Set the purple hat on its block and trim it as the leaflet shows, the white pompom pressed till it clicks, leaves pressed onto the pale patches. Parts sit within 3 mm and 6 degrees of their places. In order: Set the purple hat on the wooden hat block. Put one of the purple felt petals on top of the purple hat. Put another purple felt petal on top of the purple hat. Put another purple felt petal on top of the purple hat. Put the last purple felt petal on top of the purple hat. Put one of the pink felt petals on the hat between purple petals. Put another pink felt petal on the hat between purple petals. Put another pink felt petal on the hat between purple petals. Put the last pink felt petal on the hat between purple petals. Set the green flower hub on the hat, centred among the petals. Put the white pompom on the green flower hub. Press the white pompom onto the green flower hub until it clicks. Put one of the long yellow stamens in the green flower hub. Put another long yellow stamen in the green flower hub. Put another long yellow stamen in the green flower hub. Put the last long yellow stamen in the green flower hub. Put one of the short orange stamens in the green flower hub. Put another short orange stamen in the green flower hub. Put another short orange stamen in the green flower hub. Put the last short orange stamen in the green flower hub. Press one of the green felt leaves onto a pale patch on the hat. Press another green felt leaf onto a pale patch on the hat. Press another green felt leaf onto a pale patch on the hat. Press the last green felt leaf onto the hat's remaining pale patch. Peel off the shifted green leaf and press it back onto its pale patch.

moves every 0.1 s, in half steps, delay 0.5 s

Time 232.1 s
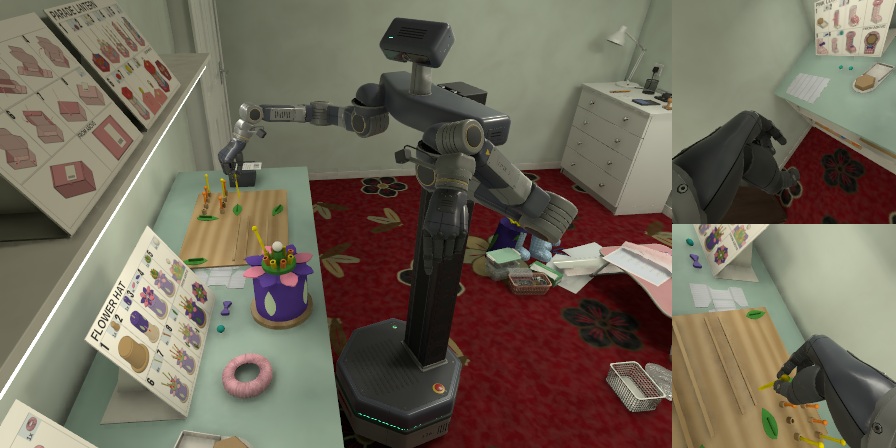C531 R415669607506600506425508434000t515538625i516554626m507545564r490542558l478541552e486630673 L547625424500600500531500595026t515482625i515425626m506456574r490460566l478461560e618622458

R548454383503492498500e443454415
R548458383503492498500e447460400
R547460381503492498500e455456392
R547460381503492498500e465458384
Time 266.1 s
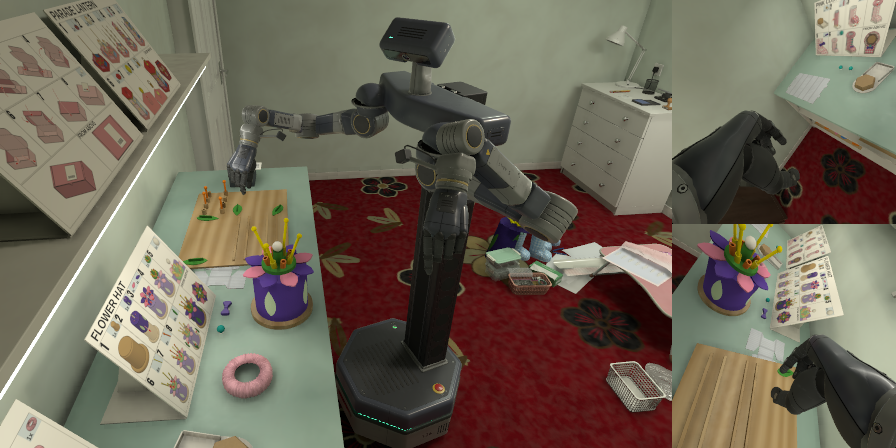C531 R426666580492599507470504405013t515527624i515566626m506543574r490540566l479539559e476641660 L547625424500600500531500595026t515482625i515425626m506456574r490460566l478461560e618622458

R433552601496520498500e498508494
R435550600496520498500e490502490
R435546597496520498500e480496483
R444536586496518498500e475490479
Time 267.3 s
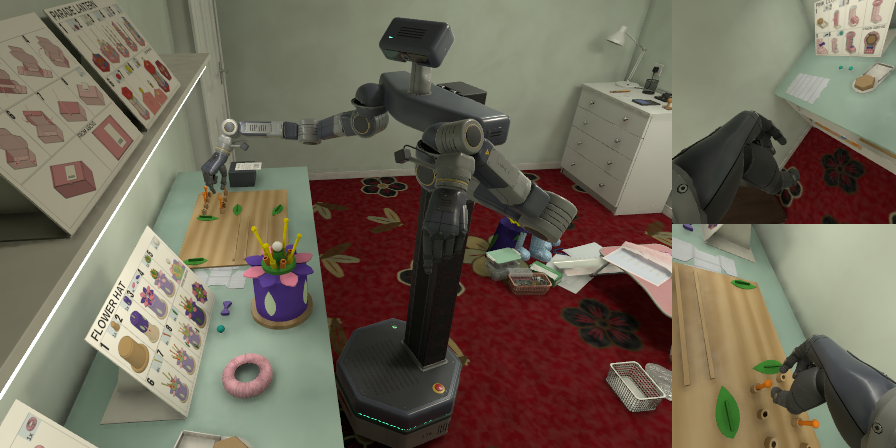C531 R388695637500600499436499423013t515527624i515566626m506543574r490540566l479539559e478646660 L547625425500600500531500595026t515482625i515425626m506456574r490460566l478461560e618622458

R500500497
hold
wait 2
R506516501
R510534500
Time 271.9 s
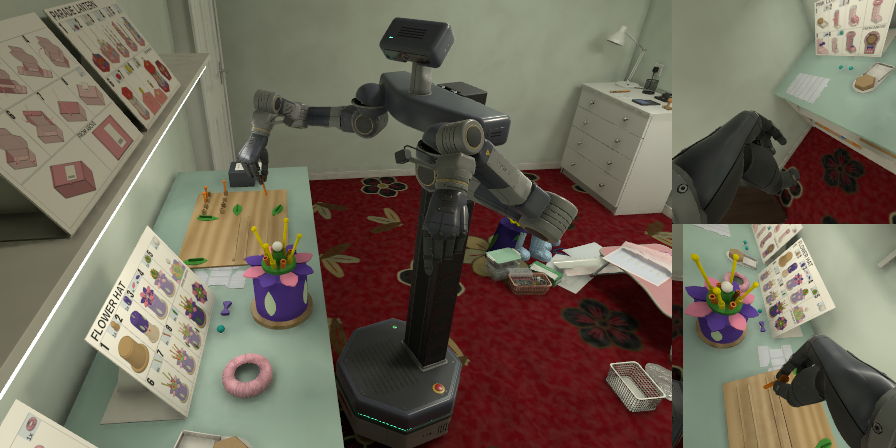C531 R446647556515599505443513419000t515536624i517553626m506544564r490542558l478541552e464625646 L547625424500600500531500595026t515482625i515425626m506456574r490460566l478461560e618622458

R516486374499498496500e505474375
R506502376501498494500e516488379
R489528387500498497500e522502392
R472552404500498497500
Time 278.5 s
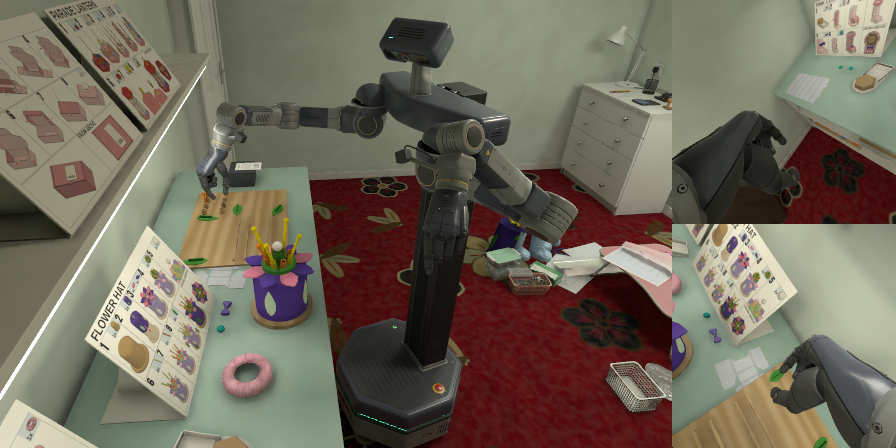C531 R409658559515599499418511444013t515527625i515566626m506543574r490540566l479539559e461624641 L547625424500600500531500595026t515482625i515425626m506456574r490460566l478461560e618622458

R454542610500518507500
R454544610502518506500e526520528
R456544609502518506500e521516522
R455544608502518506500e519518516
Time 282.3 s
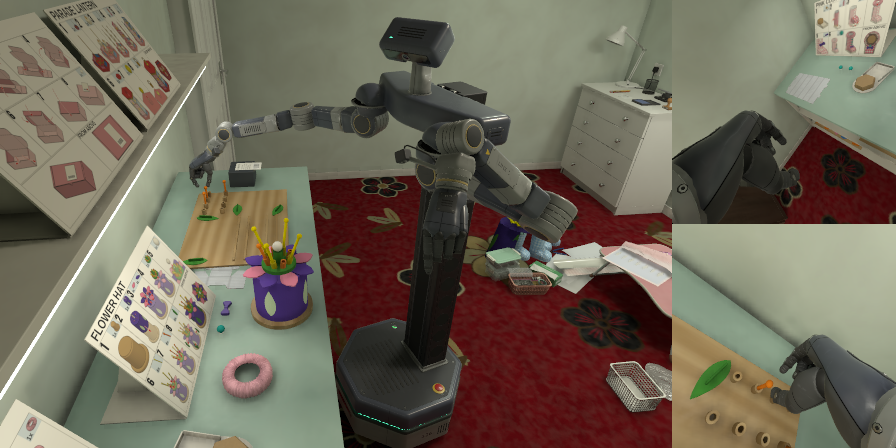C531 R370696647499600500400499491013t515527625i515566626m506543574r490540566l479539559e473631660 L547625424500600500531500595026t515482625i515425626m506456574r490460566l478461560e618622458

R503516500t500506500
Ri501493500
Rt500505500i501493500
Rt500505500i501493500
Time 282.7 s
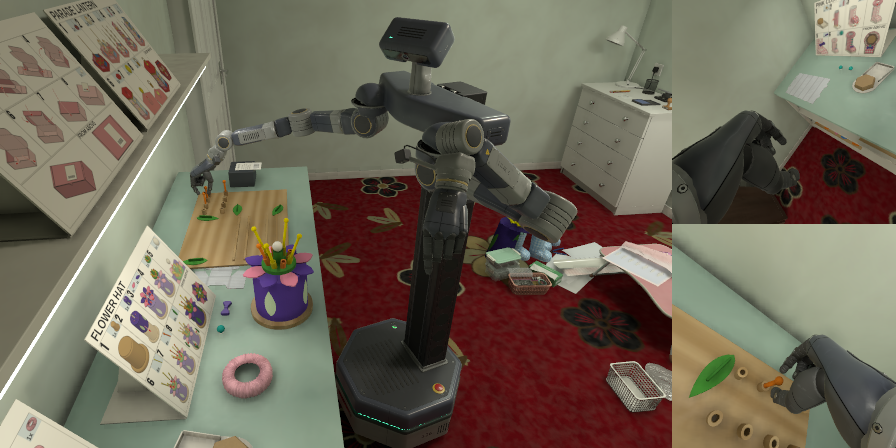C531 R370705647500600500400500491013t515527625i515566626m506543574r490540566l479539559e472636657 L547625424500600500531500595026t515482625i515425626m506456574r490460566l478461560e618622458

Rt500505500i501493500
Rt500505500i501494499
Rt500504499i501494498
Rt501508497i501491497m500500498r500500497l500500498
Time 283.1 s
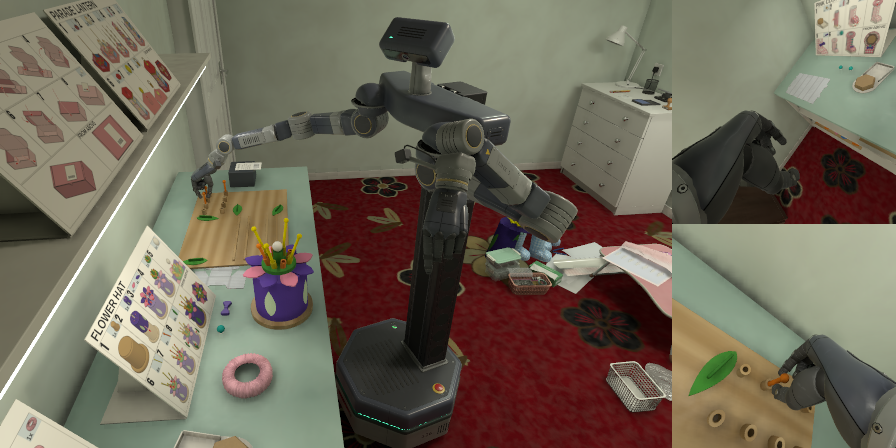C531 R370708647499600500400500491003t515533625i516559626m506543574r490540566l479539559e471638655 L547625424500600500531500595026t515482625i515425626m506456574r490460566l478461560e618622458

Rm500500497
R502498499t501510497i501490497m500500497r500500497l501500497
R502486499m500500497r500500497l501501497
R503472500m500500497
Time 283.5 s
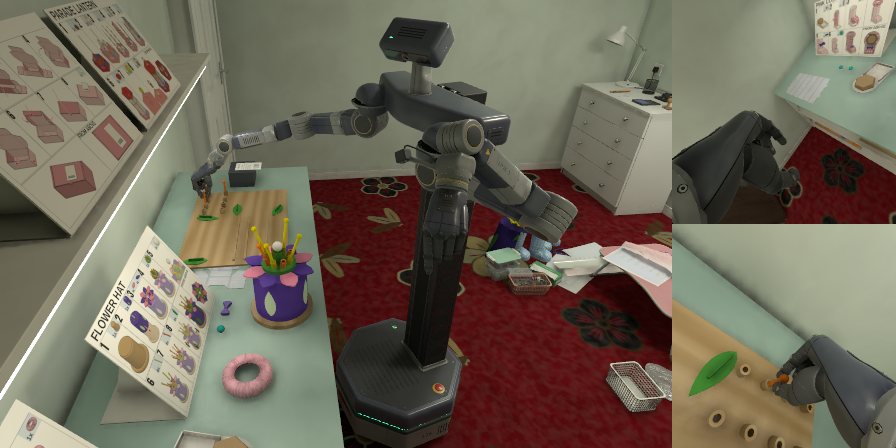C531 R370708647499600501400499491000t515535625i517555626m506543574r490540566l479539559e471638655 L547625424500600500531500595026t515482625i515425626m506456574r490460566l478461560e618622458

R502466503m500500497r500500497l500500498
R505466496500502500500m500500497r500501497l500500498e497476510
R517464475499504498500e504466519
R532462449498508497500m500501498l500501498e516456528
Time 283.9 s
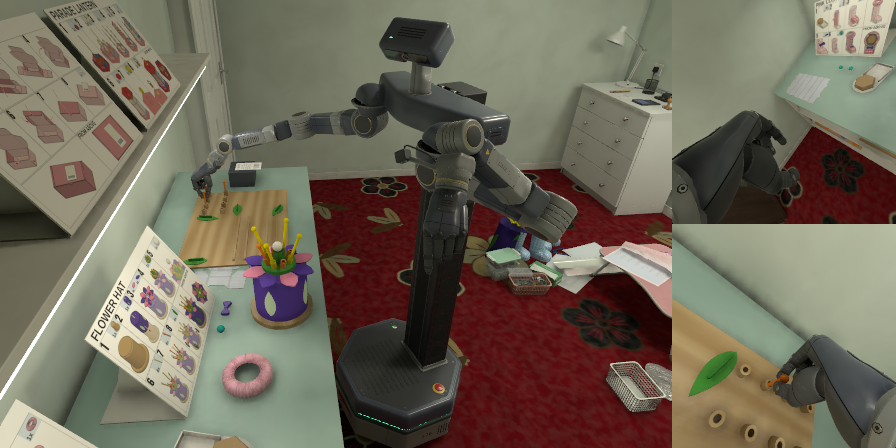C531 R369707646499600500400500491000t515536625i516553626m506543570r490540562l479539556e471638655 L547625424500600500531500595026t515482625i515425626m506456574r490460566l478461560e618622458

R550458423496512495500e516446528
R565454405496514495500m500501498r500501499l500501499e510438520
R569454397496514495500e502440506 Le500498500
R567456396495516494500e496448495
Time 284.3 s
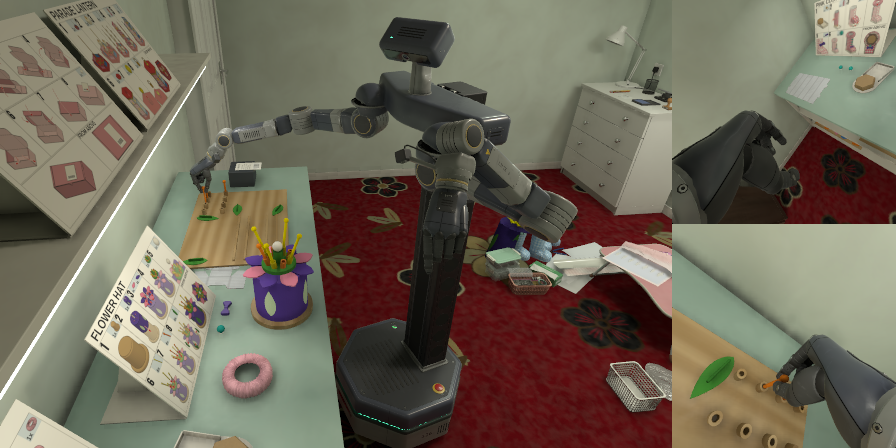C531 R371699644500600500400500493000t515537625i516553626m506543567r490541559l479540554e472632659 L547625425500600500531500595026t515482625i515425626m506456574r490460566l478461560e618622458

R566458394495516494500e487456482
R568458393495514494500e485458476
R568458393495514494500e479464468
R568458393494516495500e475468459
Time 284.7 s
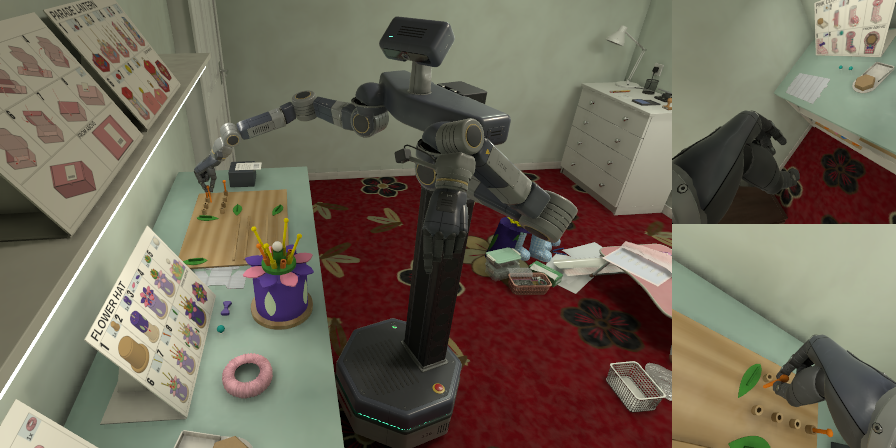C531 R382691628502600498400502501000t515537625i516553626m506544565r490542558l478541552e475622664 L547625425500600500531500595026t515482625i515425626m506456574r490460566l478461560e618621458

R565458393494516495500e472470451
R568460393495514494500e469472441
R568460393496514495500e469476438
R568462393495514496500e470478428
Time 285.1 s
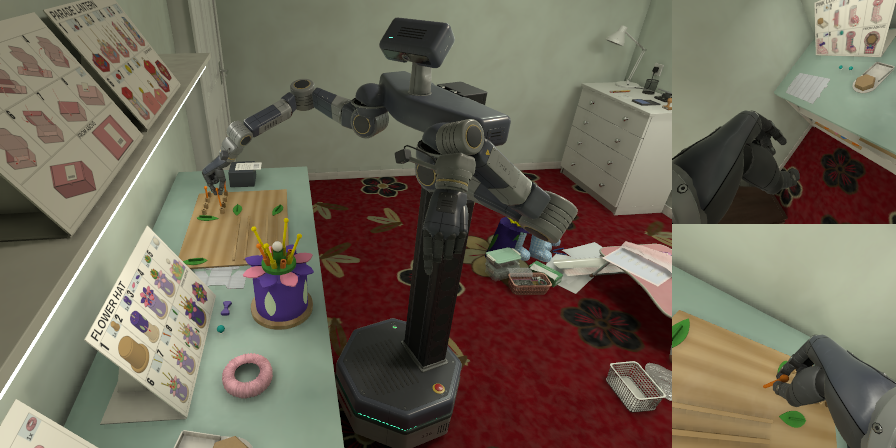C531 R399681601506600494401507514000t515537625i516553626m506545564r490542558l478541552e472609660 L547625424500600500531500595026t515482625i515425626m506456574r490460566l478461560e618621458

R567460396494514495500e472480421
R567462396494514495500e476482416
R567464396495516496500e478486409
R567464396495516496500e483490403
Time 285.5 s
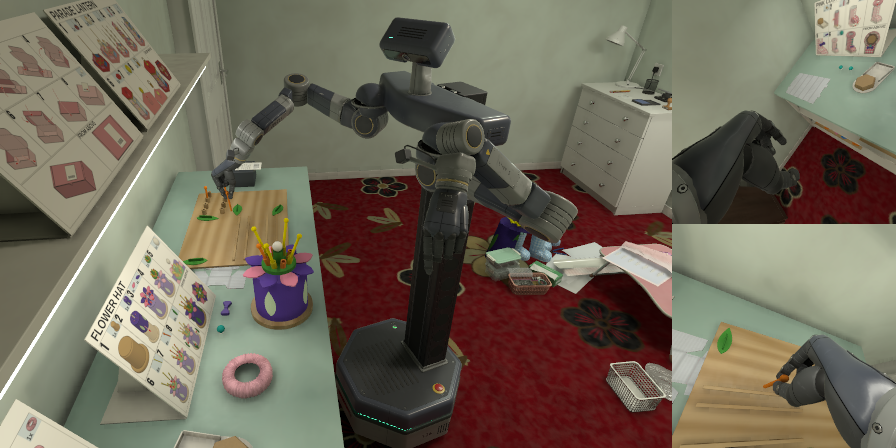C531 R414672577508599490404511525000t515537625i516553626m506545564r490542558l478541552e466603647 L547625424500600500531500595026t515482625i515425626m506456574r490460566l478461560e618622458

R569464397495514496500e491490400
R570466396493514498500e499492397
R569466395493514498500e506494394
R567470399495514496500e515496392
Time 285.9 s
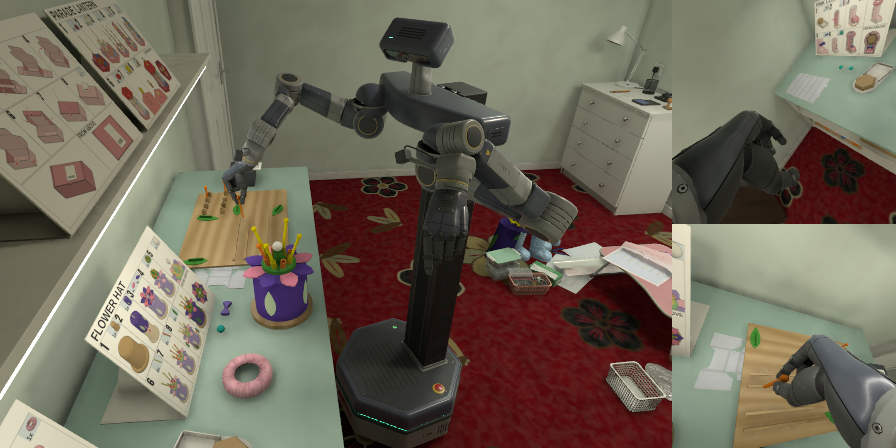C531 R429664553510598485408515536000t515537625i516553626m506545564r490542558l478541552e461598629 L547625424500600500531500595026t515482625i515425626m506456574r490460566l478461560e618621458

R557480416495512496500e518500410
R543490436494508499500e517504433
R524496468497504500500
R508498494
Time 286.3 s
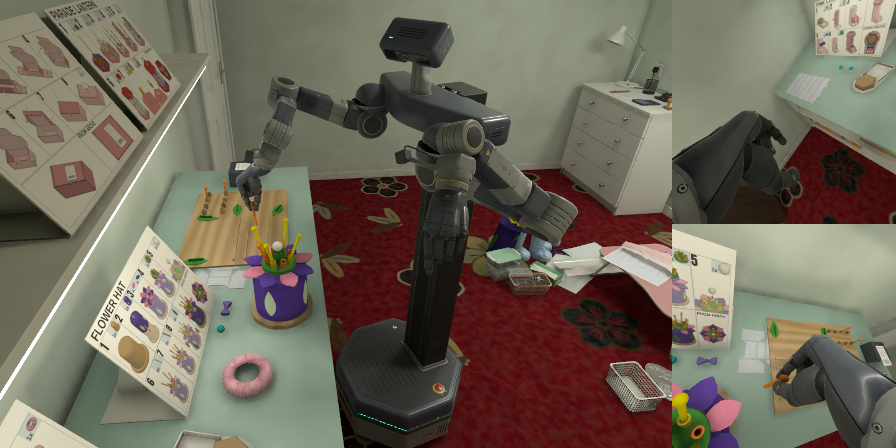C531 R445656529510597479413518545000t515537625i516553626m506545564r490542558l478541552e460596605 L547625424500600500531500595026t515482625i515425626m506456574r490460566l478461560e618621458

hold
hold
hold
hold
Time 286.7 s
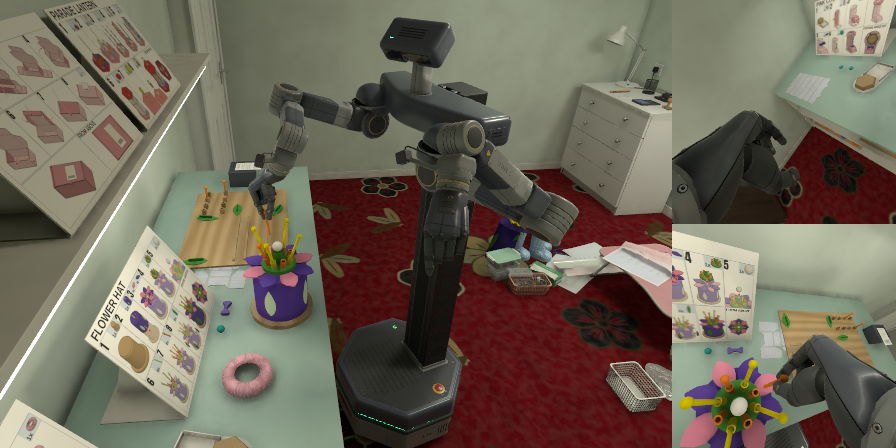C531 R454653514509597476416521551000t515537625i516553626m506545564r490542558l478541552e464596590 L548625424500600500531500595026t515482625i515425626m506456574r490460566l478461560e618621458

hold
R501498504
hold
hold
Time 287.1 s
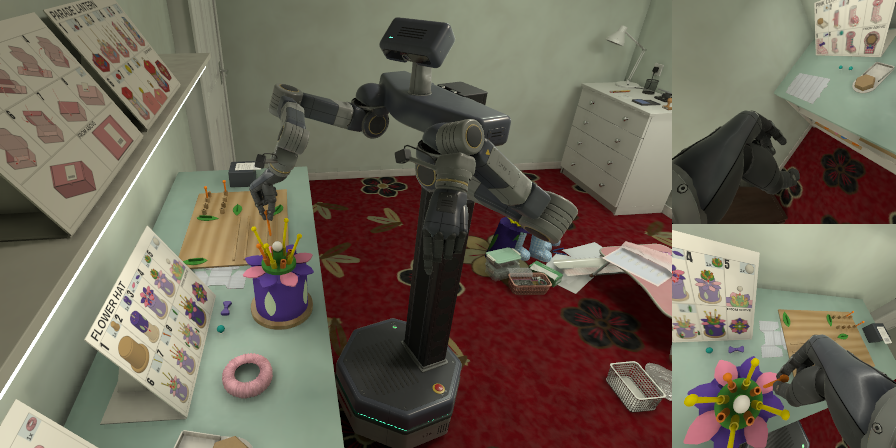C531 R454653514510597476416521551000t515537625i516553626m506545564r490542558l478541552e464596590 L547625424500600500531500595026t515482625i515425626m506456574r490460566l478461560e618621458

hold
R502500503
R502508503497500500500
R504520502
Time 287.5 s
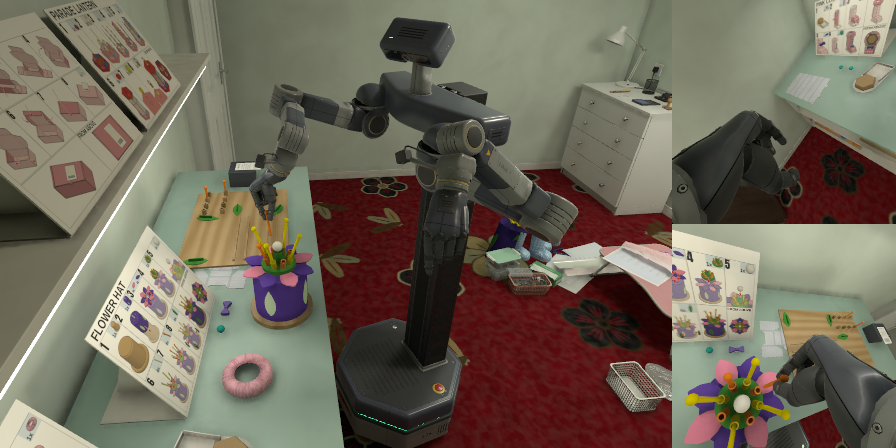C531 R454653514510597476416521551000t515537625i516553626m506545564r490542558l478541552e464596590 L548625424500600500531500595026t515482625i515425626m506456574r490460566l478461560e618621458

R506528501499500498500
R505530496499500498500
R504526495
R505520496
R506518498
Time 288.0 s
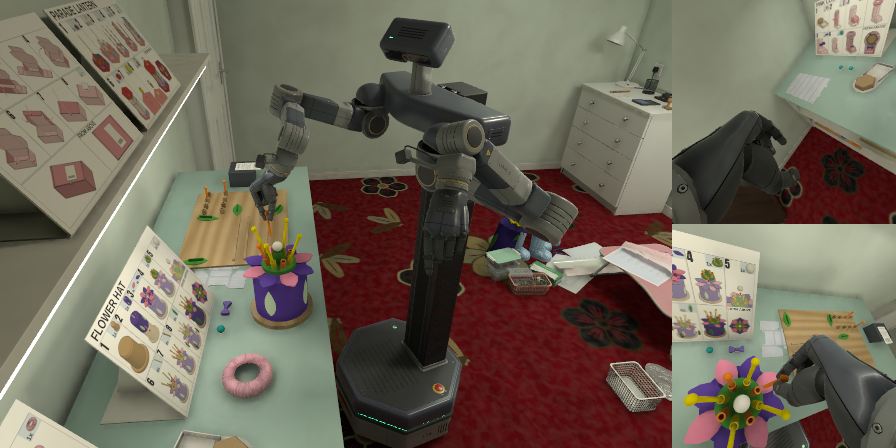C531 R454654514510596475416521551000t515537625i516553626m506545564r490542558l478541552e464597591 L548625424500600500531500595026t515482625i515425626m506456574r490460566l478461560e618621458

R504516499
R503516498
R503518498
R502514499
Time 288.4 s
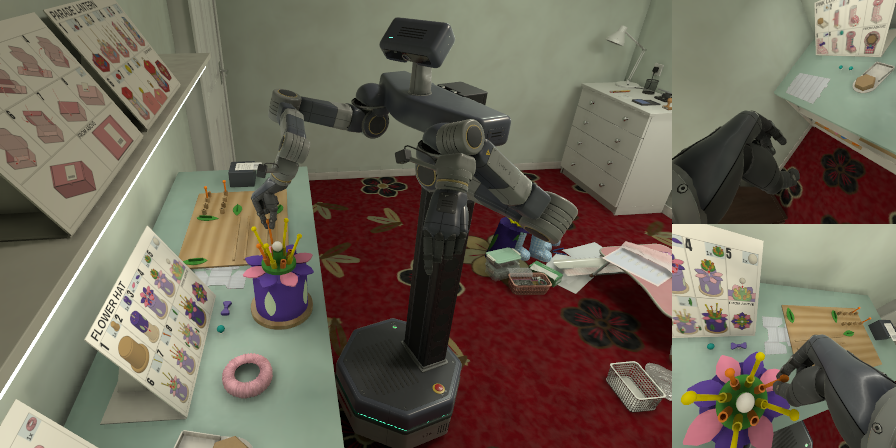C531 R455661513511596475417522550000t515537625i516553626m506545564r490542558l478541552e463601589 L547625424500600500531500595026t515482625i515425626m506456574r490460566l478461560e618621458

hold
R502500503
hold
hold
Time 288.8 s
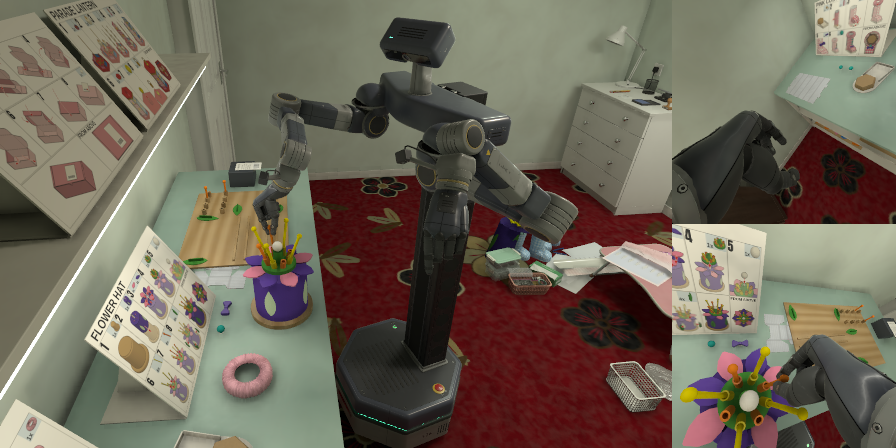C531 R456665512511596475417522550000t515537625i516553626m506545564r490542558l478541552e463603588 L548625424500600500531500595026t515482625i515425626m506456574r490460566l478461560e618621458

hold
Rt500506498i501494498
Rt500502499i500498499
Rt500499500i500501500
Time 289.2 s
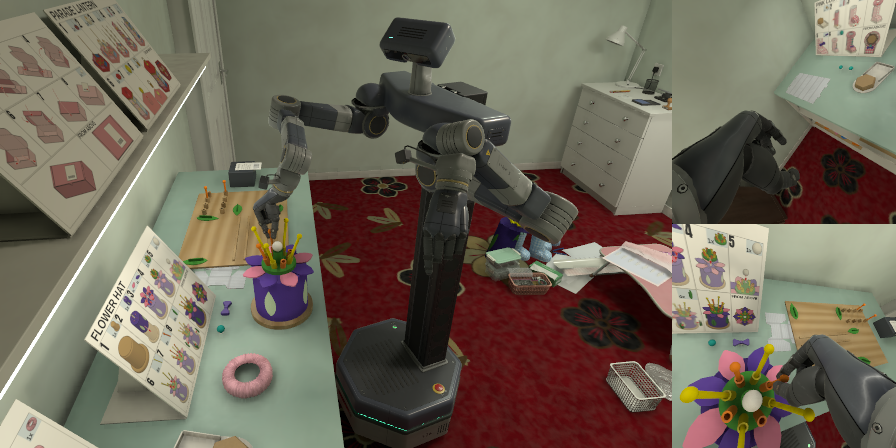C531 R456667511511596475417522550000t515537625i516553626m506545564r490542558l478541552e463604587 L547625424500600500531500595026t515482625i515425626m506456574r490460566l478461560e618621458

Rt500498500i500502500
Rt500497500i500503500
Rt500496500i499504500
Rt500491500i499512500m500500502r500500502l500499503
Rt500494500i499510500m500497505l500499504
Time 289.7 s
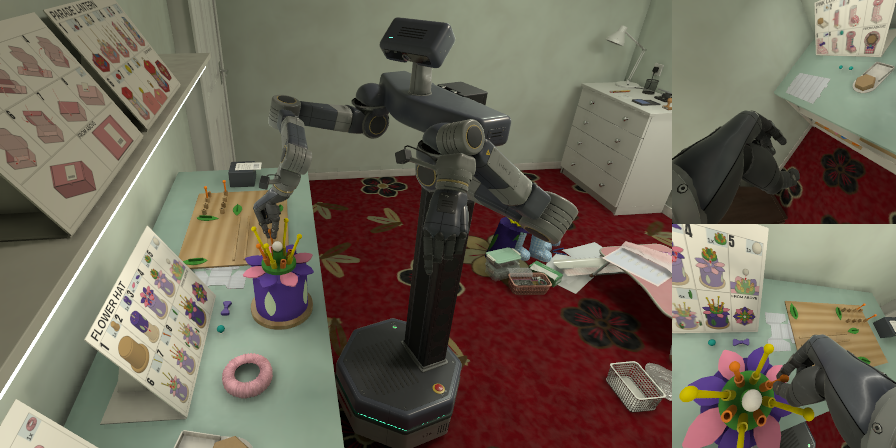C531 R456667511511596475417522550000t515536625i516553626m506545564r490542558l478541552e463604587 L547625424500600500531500595026t515482625i515425626m506456574r490460566l478461560e618621458

Rt500497500m500499507r500499506l500499503
hold
Rm500501504r500500503l501500502
Rr500500502
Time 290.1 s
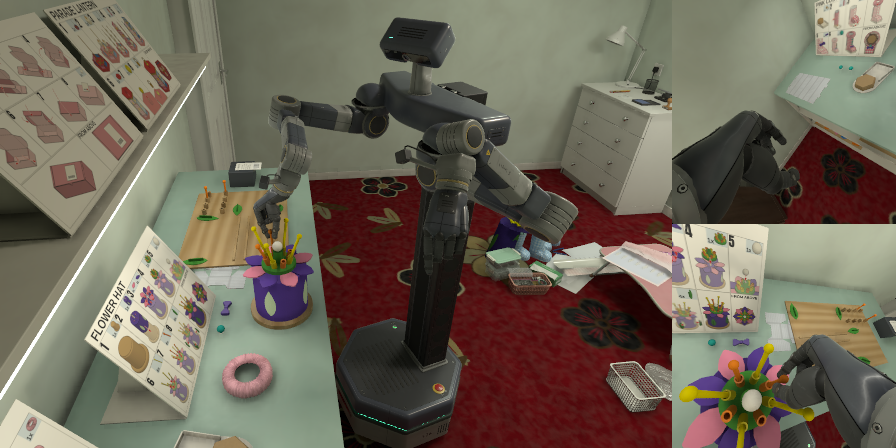C531 R456667511511596475417522550003t515533625i516556626m506545564r490542558l478541552e463604587 L547625424500600500531500595026t515482625i515425626m506456574r490460566l478461560e618621458

R502496503m500500502r500500502
R500482507m500500502l500500502
R497466512r500499501
R495460514
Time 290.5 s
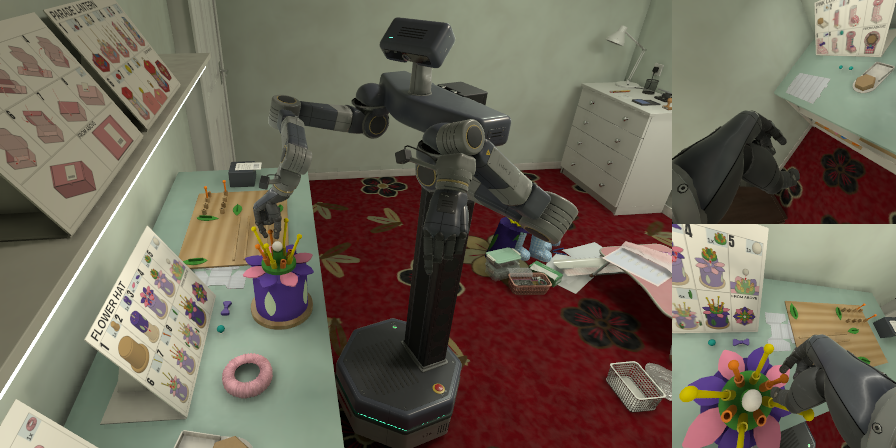C531 R456667511511596475417522550012t515527625i515567626m507543571r490541563l478540556e463604587 L547625424500600500531500595026t515482625i515425626m506456574r490460566l478461560e618621458

R493462518t500499500l500499501
R484476539501496502500
R474492566503492500500e488482561
R460506594504490502500
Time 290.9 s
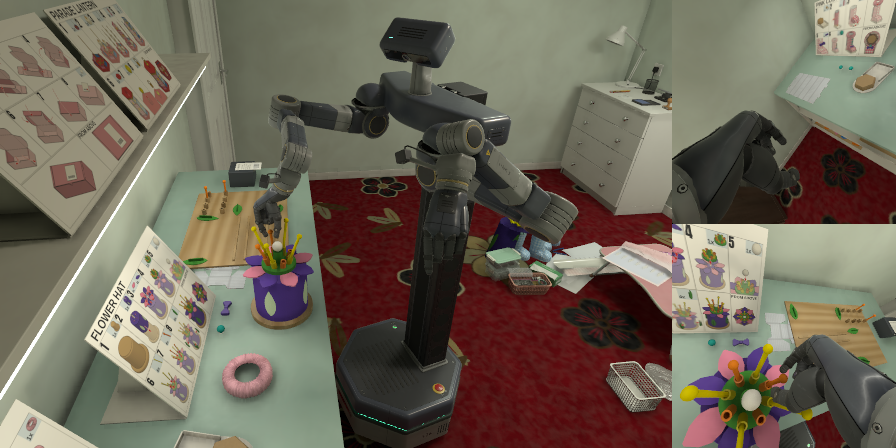C531 R456665512510596475417522550012t515528625i515567626m507543574r490541565l479540558e463604588 L547625424500600500531500595026t515482625i515425626m506456574r490460566l478461560e618621458

R452514614504488502500
R452518620504486502500e495500618
R450520621505486504500e506498617
R452520620507486502500e516502613
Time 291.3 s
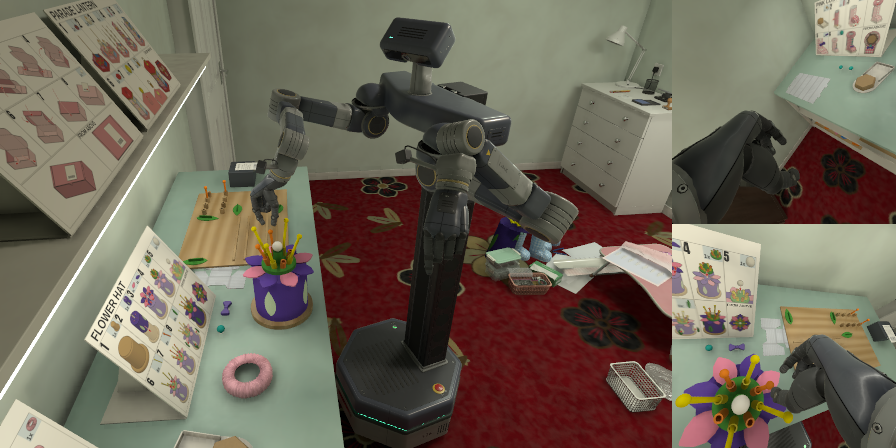C531 R453658518510596475415522549013t515527625i515567626m507543574r490540566l478539560e461599598 L548625424499600500531500595026t515482625i515425626m506456574r490460566l478461560e618621458

R452522617507486502500e522514611
R450524618505488504500e527538611
R450524621505488504500e537540607
R450526621505486504500e548524599
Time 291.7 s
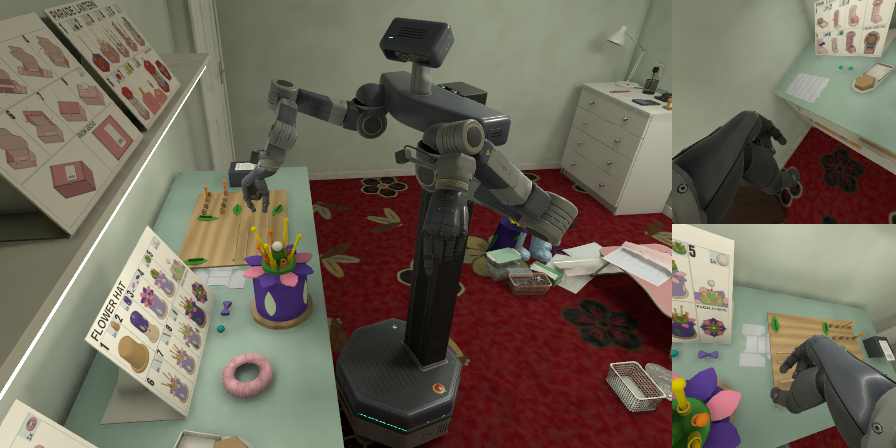C531 R442661543511597480411518541013t515527625i515567626m507543574r490540566l478539560e460599624 L547625424500600500531500595026t515482625i515425626m506456574r490460566l478461560e618621458

R450526618504486505500e554516587
R452526617504488505500e556516576
R452526617505488504500e554520567
R452528617505486504500e553524558
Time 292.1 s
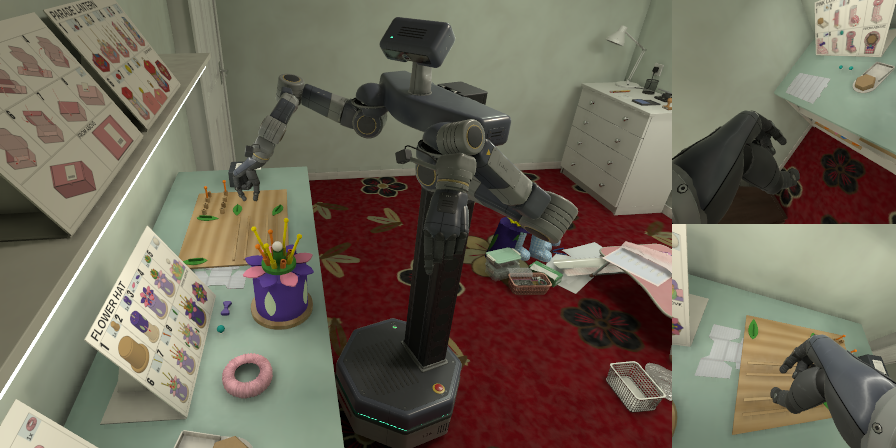C531 R430666569510598485406515532013t515527625i515567626m507543574r490540566l478539560e466605649 L548625424499600500531500595026t515482625i515425626m506456574r490460566l478461560e618622458

R450528618505486506500e550524548
R452528620505486506500e546522538
R453528619504486505500e541526532
R452528617504488505500e533532525
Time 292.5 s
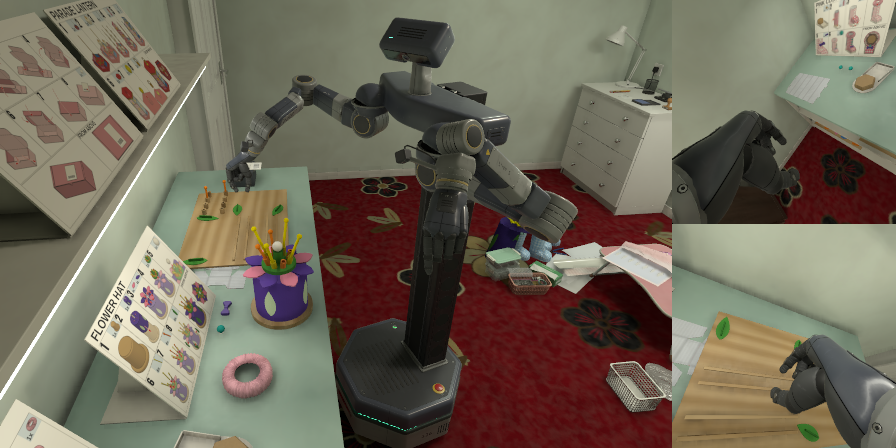C531 R419672596509599489403511523013t515527625i515567626m507543574r490540566l478539560e479609667 L547625424500600500531500595026t515482625i515425626m506456574r490460566l478461560e618621458

R452530617504488505500e525534517
R452530617505486506500e514538509
R452530614505486506500e507544502
R452532614505486506500e492548493
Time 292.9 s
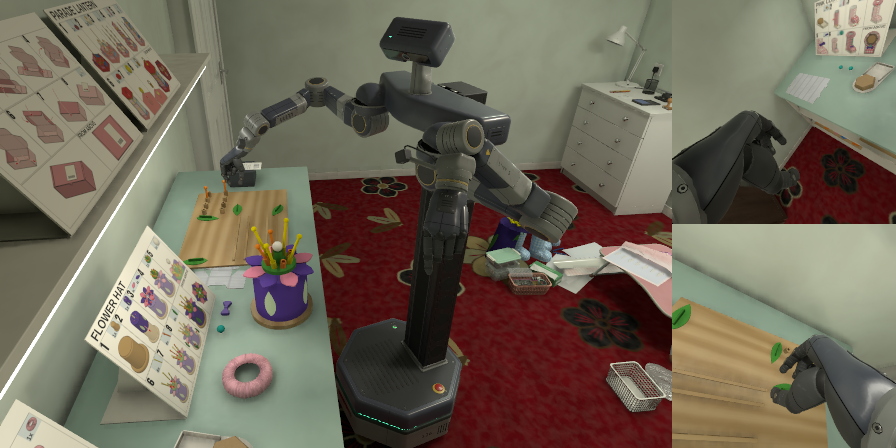C531 R407679622507600493401508512013t515527625i515567626m507543574r490540566l478539560e489614676 L547625424500600500531500595026t515482625i515425626m506456574r490460566l478461560e618622458

R453534612505486506500e483552483
R461534593504488505500e478548477
R473530567502490503500e474534475
R488518534502494503500
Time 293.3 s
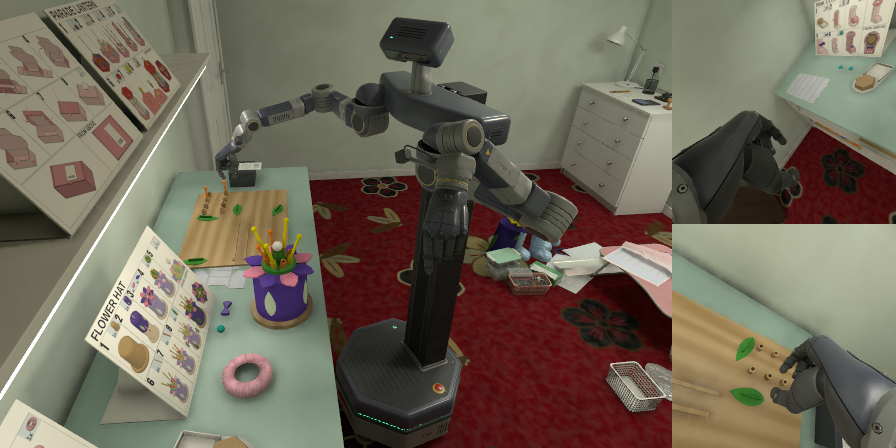C531 R396686649504600497400504502013t515527625i515567626m507543574r490540566l478539560e492623678 L547625424500600500531500595026t515482625i515425626m506456574r490460566l478461560e618621458

hold
hold
hold
hold
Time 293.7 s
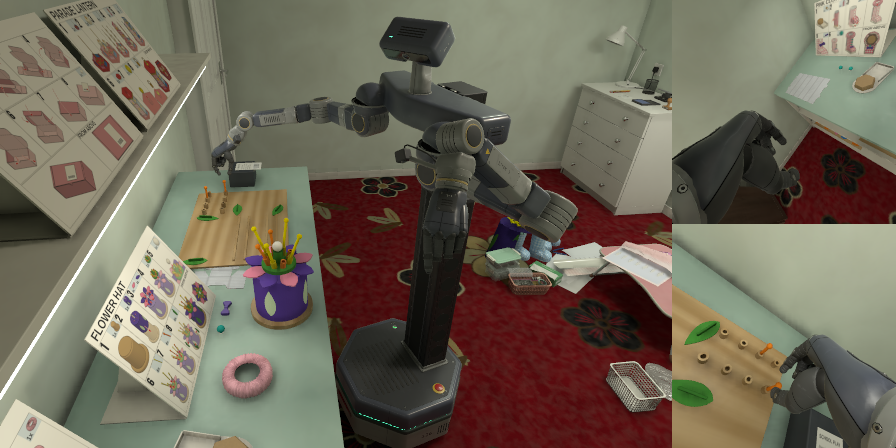C531 R386693670501600499400501494013t515527625i515567626m507543574r490540566l478539560e489631675 L547625425500600500531500595026t515482625i515425626m506456574r490460566l478461560e618621458

hold
hold
R502498499
hold
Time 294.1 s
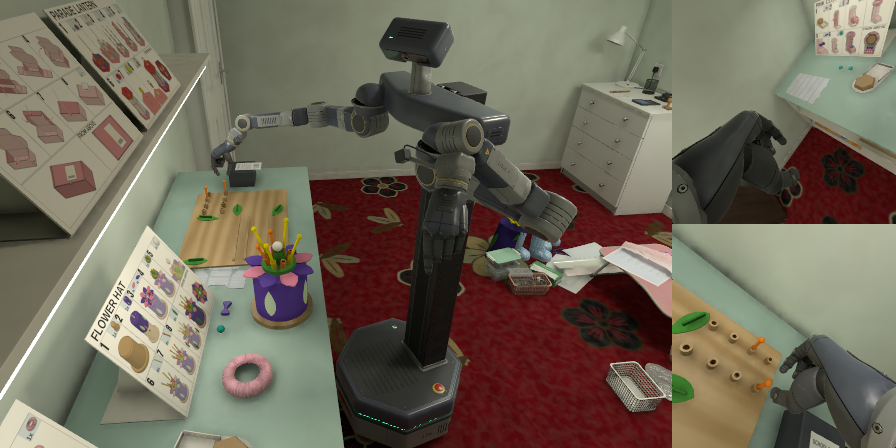C531 R385695674500600500400500491013t515527625i515567626m507543574r490540566l478539560e487634673 L547625425500600500531500595026t515482625i515425626m506456574r490460566l478461560e618622458

R502498499
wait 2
R502518499
R503536498
R502538499
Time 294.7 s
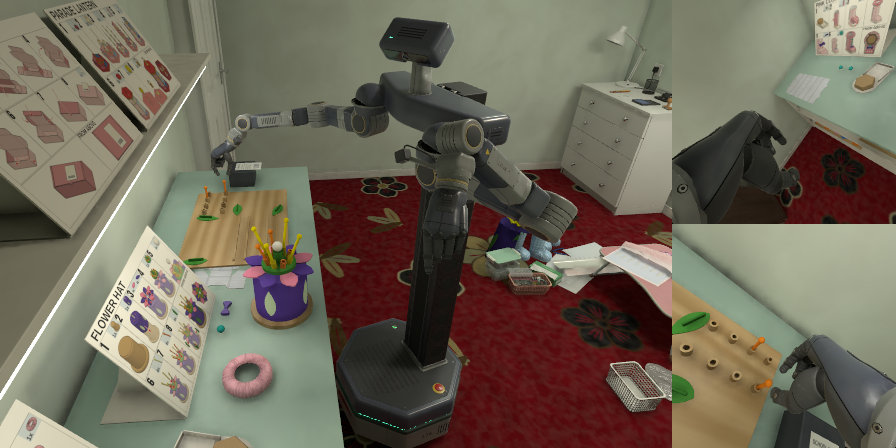C531 R385695674500600500400500491013t515527625i515567626m507543574r490540566l478539560e487633673 L547625425500600500531500595026t515482625i515425626m506456574r490460566l478461560e618621458

R500534500
R502532499
R503528500t500505500i501493500
R503516500t500506500
Rt500506500i501492500
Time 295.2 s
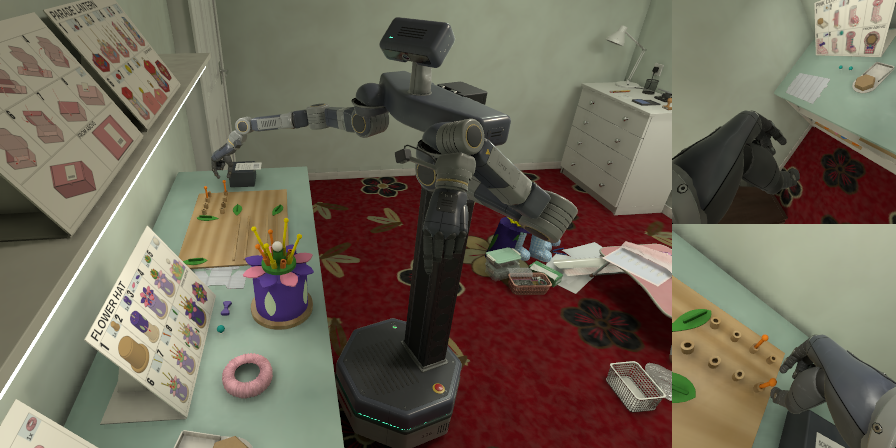C531 R385700673500600500400500491013t515527625i515567626m507543574r490540566l478539560e487636672 L547625424500600500531500595026t515482625i515425626m506456574r490460566l478461560e618622458

Rt500505500i501492500
R502498499t499505500i500493500
Rt500505500i501493499
R502496499t500502500i500496499
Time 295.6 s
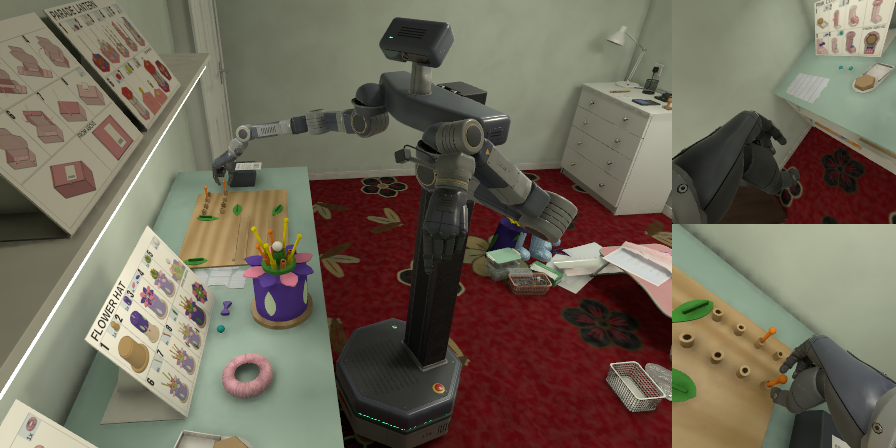C531 R384708673500600500400500491010t515529625i516563626m507543574r490540566l478539560e486641670 L547625425500600500531500595026t515482625i515425626m506456574r490460566l478461560e618621458

R503486500t501505498i501492497m500500499l501500499
R501474502t501508497i501490497m500500497r500500497l501500497
R501466502t501509497e503478508
R503462498t501509497m500500497r500500497l501500497e503474510
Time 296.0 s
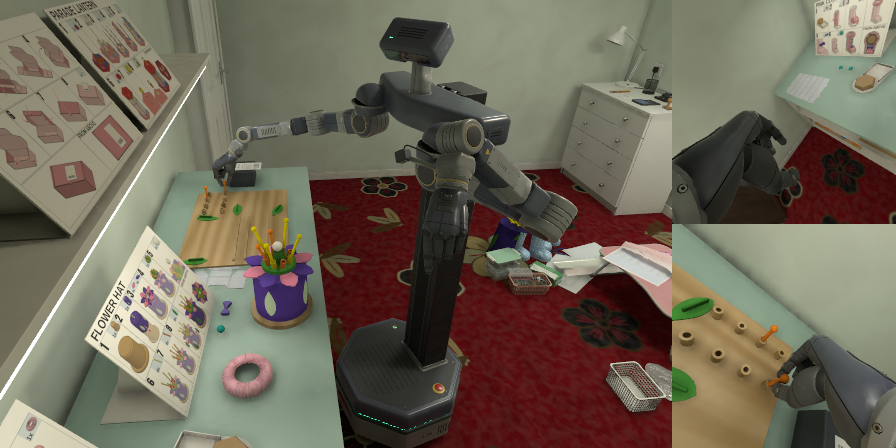C531 R385708673500600500400500491000t515535625i516555627m507543574r490540566l478539560e486641670 L547625425500600500531500595026t515482625i515425626m506456574r490460566l478461560e618621458

R511452485500492500500m500500497r500500497l501500497e509472516
R518438464500482497500m500500497r500500497
R531428435499474496500
R543424409499470496500m500500497r500501498l500501498
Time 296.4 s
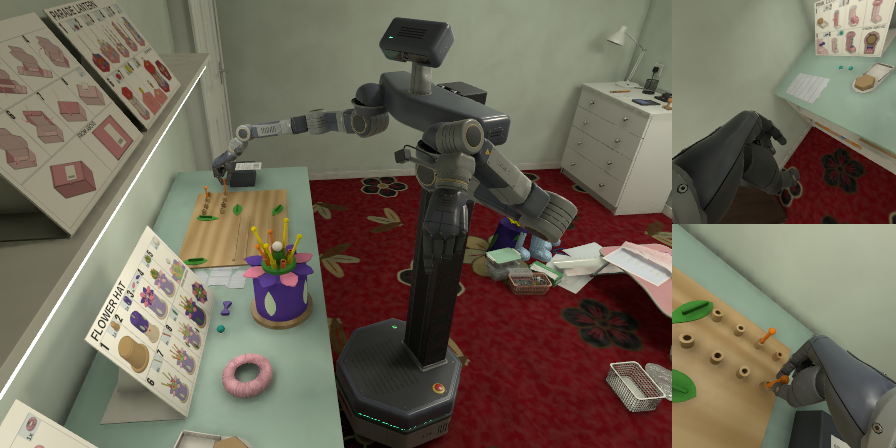C531 R384705673500600500400500491000t515535625i516553626m507543573r490540565l479539559e486639671 L547625425500600500531500595026t515482625i515425626m506456574r490460566l478461560e618621458

R549428394502468496500e519458519
R550436389502466496500e511456512
R552442388501466494500m500501498r499501499l500501499e500466503
R552444388501466494500e493468498
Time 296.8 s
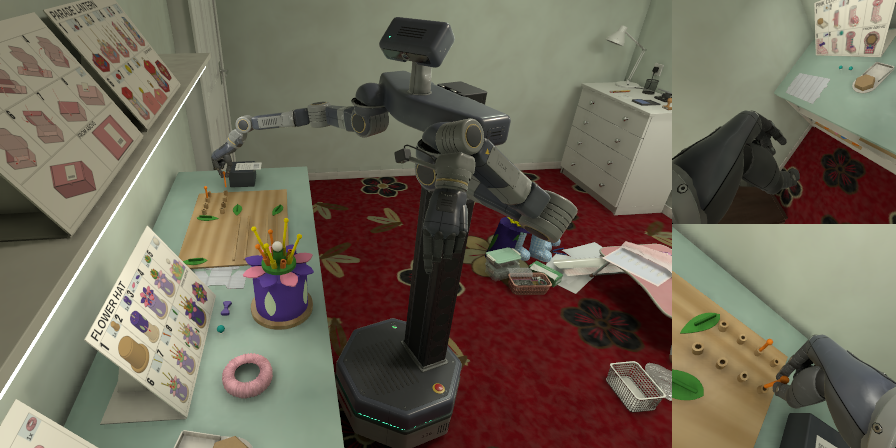C531 R386695669500600500401500485000t515535624i516552626m507543569r491540561l480539555e489633674 L547625425500600500531500595026t515482625i515425626m506456574r490460566l478461560e618621458

R552446385501466494500e487472492
R554448384501466494500m500500499r500501499e481470487
R554452384501466494500e474468482
R552452382502466496500e468474476
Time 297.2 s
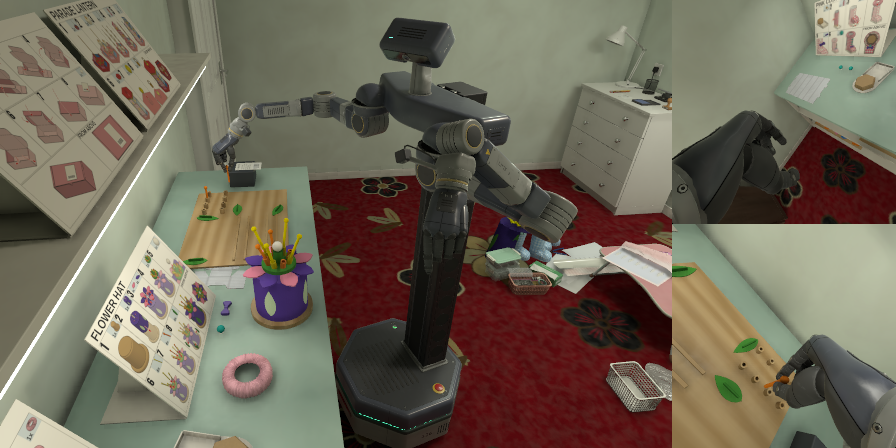C531 R398677644503600502409504458000t515535624i517552626m507543566r491541559l479540553e493622679 L547625424500600500531500595026t515482625i515425626m506456574r490460566l478461560e618622458

R552454382500466497500e459476468
R554458384502466496500e457470462
R555460383502468496500e453470453
R554460381502468496500e447482445
